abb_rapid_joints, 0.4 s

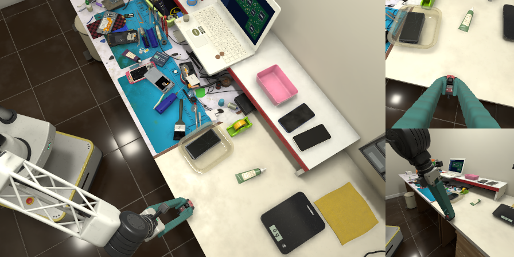R joints 11 28 90 27 53 -77, 999 -28 51, 26 32 -91, 78 -63 0, 17. Torso joints 164. Camera 1048 -115 1179, -8 35 -93, 96 27 1
MoveAbsJ [10.9,28.0,90.4,27.3,52.8,-76.9], vmax, fine, tool0;
g_MoveTo 16.9;
Set_torso [164.4];

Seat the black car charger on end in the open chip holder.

MoveAbsJ [11.1,28.2,90.4,27.4,53.0,-77.6], vmax, fine, tool0;
g_MoveTo 12.8;
